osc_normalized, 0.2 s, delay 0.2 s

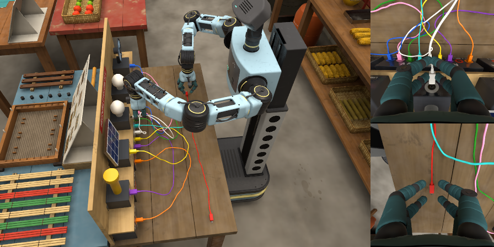R 311 -141 70, 0 0 -100, 100 6 0, 21, tips 19 -19 131, 19 19 131, -19 19 131, -19 -19 131. L 554 112 181, 0 -1 -100, -2 100 -1, 0, tips 18 3 131, 19 -8 132, -19 -11 130, -19 11 131. Base. Camera 437 996 1229, -6 -61 -79, -99 10 0

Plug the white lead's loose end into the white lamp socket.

[-0.002, 0.000, 0.001, 0.000, 0.000, 0.000, 0.61, 0.000, 0.000, 0.000, 0.000, 0.000, 0.000, 0.000, 0.000, 0.000, 0.000, 0.000, 0.000, 0.038, 0.005, 0.004, 0.000, 0.000, 0.000, 1.00, 0.000, 0.000, 0.000, 0.000, 0.000, 0.000, 0.000, 0.000, 0.000, 0.000, 0.000, 0.000, 0.000, 0.000, 0.000]
